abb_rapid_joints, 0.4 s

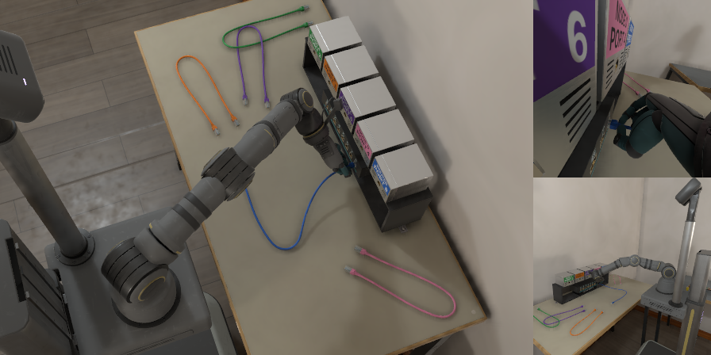R joints -23 71 21 50 109 -82 -11, 613 164 858, 56 -12 -82, -18 -98 2, 0, tips 12 35 90, 15 49 93, 5 38 52. Torso joints 547. Base. Camera 123 -491 2351, 17 42 -89, 94 -35 2
MoveAbsJ [-23.0,71.2,20.7,50.3,109.4,-82.3,-10.7], vmax, fine, tool0;
g_MoveTo 0.0;
Set_thumb [12.0,34.6,90.2];
Set_index [15.3,49.2,93.3];
Set_middle [5.3,38.4,52.0];
Set_torso [547.1];
Set_base [0.0,0.0,0.0];

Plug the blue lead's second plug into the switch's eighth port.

MoveAbsJ [-22.7,70.6,20.7,51.5,109.3,-82.1,-10.2], vmax, fine, tool0;
g_MoveTo 0.3;
Set_thumb [18.3,55.8,72.2];
Set_index [20.5,25.5,73.0];
Set_middle [5.4,38.4,52.1];
Set_base [0.1,0.0,0.0];
